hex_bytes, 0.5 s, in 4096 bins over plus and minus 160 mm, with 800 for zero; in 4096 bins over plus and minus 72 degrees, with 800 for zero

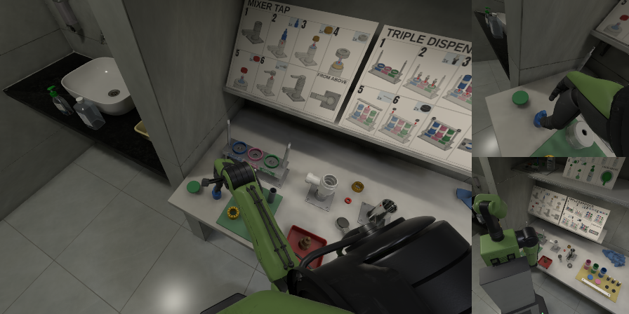R -68 677 404, -26 97 -3, -11 0 99, 26, tips 16 18 124, 15 75 126, 7 43 74, -10 41 66. Base. Head -25 53. Camera 787, 0 80 60, 100 0 0

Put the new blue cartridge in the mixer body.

7A3816984800800800BB6800800800800800800800800800800800800800800800800800
